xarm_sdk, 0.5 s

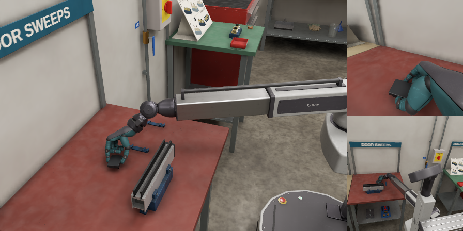R 897 406 26, -9 59 -80, 99 15 0, 22, tips 15 18 122, 15 73 123, 6 36 86, -9 31 78, -18 32 70. Base. Camera 417 1191 834, 25 -79 -56, -95 -30 0
arm.set_servo_cartesian([897.2, 405.5, 25.5, -180.0, -36.6, 98.7])
arm.set_gripper_position(197)
arm.move_thumb(15.1, 18.1, 121.7)
arm.move_index(15.3, 73.3, 123.0)
arm.move_middle(6.3, 36.1, 86.4)
arm.move_ring(-8.5, 31.2, 77.7)
arm.move_little(-18.1, 32.3, 69.8)
base.move(0.0, 0.0, 0.0)

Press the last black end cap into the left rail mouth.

arm.set_servo_cartesian([897.6, 405.5, 40.0, -180.0, -36.6, 98.7])
arm.set_gripper_position(37)
arm.move_thumb(16.2, 35.7, 117.8)
arm.move_index(16.8, 55.8, 120.0)
arm.move_middle(6.3, 32.8, 78.5)
arm.move_ring(-8.4, 29.4, 71.0)
arm.move_little(-16.0, 30.3, 61.8)
